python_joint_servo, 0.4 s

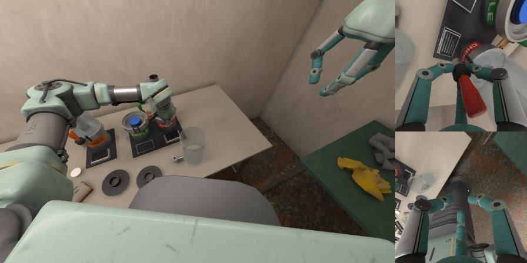R joints 126 50 -86 109 -113 142 -25, 382 -252 1353, 0 0 -100, -82 -58 0, 32, tips 0 -24 147, 21 12 146, -21 12 146. L joints 81 39 -96 106 -149 100 125, 542 212 1006, 29 14 -95, 7 98 16, 30, tips 0 23 146, 20 -12 146, -20 -11 146. Torso joints 501. Base. Camera 99 7 1527, 58 6 -81, 10 -100 0
right.servo_j([2.192, 0.866, -1.505, 1.899, -1.964, 2.485, -0.437])
right.gripper.move(0.032)
right.move_thumb(0.000, -0.024, 0.147)
right.move_index(0.021, 0.012, 0.146)
right.move_middle(-0.021, 0.012, 0.146)
left.servo_j([1.422, 0.679, -1.668, 1.849, -2.602, 1.739, 2.179])
left.gripper.move(0.030)
left.move_thumb(0.000, 0.023, 0.146)
left.move_index(0.020, -0.012, 0.146)
left.move_middle(-0.020, -0.011, 0.146)
torso.move(0.501)
base.move(0.000, 0.000, 0.000)

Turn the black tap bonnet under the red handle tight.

right.servo_j([2.191, 0.865, -1.506, 1.897, -1.965, 2.484, -0.439])
right.move_index(0.021, 0.012, 0.147)
right.move_middle(-0.020, 0.013, 0.146)
left.servo_j([1.435, 0.798, -1.691, 1.881, -2.420, 1.422, 1.645])
left.gripper.move(0.015)
left.move_thumb(0.000, 0.010, 0.141)
left.move_index(0.004, -0.001, 0.138)
left.move_middle(-0.005, -0.002, 0.139)
